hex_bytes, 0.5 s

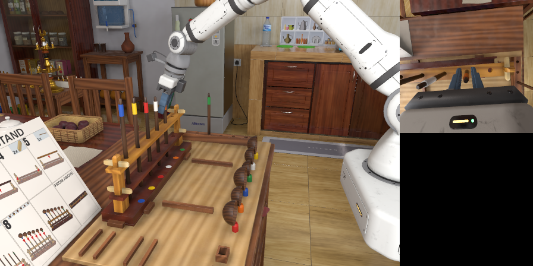R -125 327 1066, -33 94 9, 27 0 96, 22. Base. Camera 542, 0 36 93, 100 1 0

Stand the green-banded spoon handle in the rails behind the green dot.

7B18AA515800800800CC6800800800
